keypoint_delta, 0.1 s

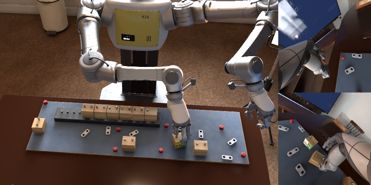R 172 1024 763, 0 100 0, 24 0 -97, 59, tips 12 13 134, 26 88 136, 7 89 136, -11 44 71. L 456 979 770, 0 100 0, -58 0 81, 13, tips 16 -29 122, 18 -69 123, 7 -47 79, -11 -44 71. Base. Camera 1116, 0 72 69, 100 -1 0

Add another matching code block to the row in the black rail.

R501529500498501504500501496t500500500i500500500m500501500r500499499 L500500500497501503503500496t500500501i499497501m500500501r500499500 B500500500
